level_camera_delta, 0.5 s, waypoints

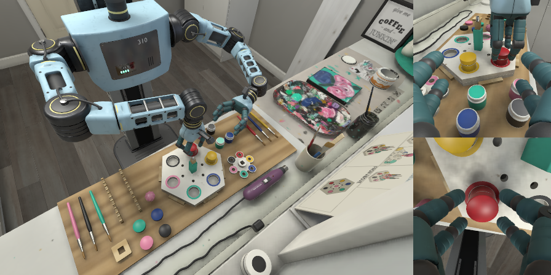R -7 649 427, 0 100 1, -65 1 -76, 36, tips 18 -26 131, 19 26 131, -19 26 131, -19 -26 131. L 119 597 503, -63 21 -75, -77 1 64, 83, tips 19 50 131, 19 -49 131, -19 -50 132, -19 50 132. Base. Camera 720, 6 81 58, 100 -7 0

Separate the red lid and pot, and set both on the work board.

R500507501499500500487t500505500i500490500m500490500r500510500 L501498499500500500486t500493500i500511500m500511500r500489500 B500500500
